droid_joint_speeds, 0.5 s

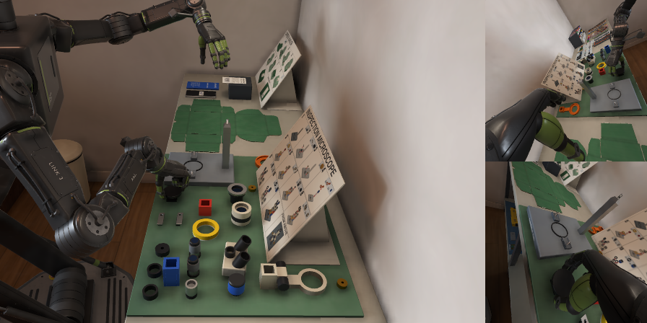R joints 32 36 -66 119 21 -67 40, 387 -54 40, 0 0 -100, 84 54 0, 52, tips 15 14 124, 24 80 125, 7 80 125, -9 41 58, -21 39 53. L joints 76 49 -50 61 109 -88 -61, 567 313 312, 6 -17 -98, -31 93 -18, 96, tips 15 12 123, 21 -106 124, 4 -106 125, -13 -107 122, -28 -104 102. Torso joints 439. Base. Camera 322 -1031 778, 23 81 -54, 97 -24 6

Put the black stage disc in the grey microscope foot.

[0.40, -0.49, 0.03, -0.24, 0.22, -0.39, 0.01, 0.62, 0.000, 0.000, 0.000, 0.000, 0.000, 0.000, 0.000, 0.000, 0.000, -0.002, 0.001, -0.001, -0.001, 0.002, -0.001, 0.00, 0.00, 0.00, 0.00, 0.00, 0.00, 0.00, 0.00, 0.000, 0.000, 0.000, 0.000, 0.000, 0.000, 0.000, 0.000, 0.000, 0.000, 0.000, 0.000, 0.000, 0.000, 0.000, 0.001, 0.000, 0.000, 0.000]
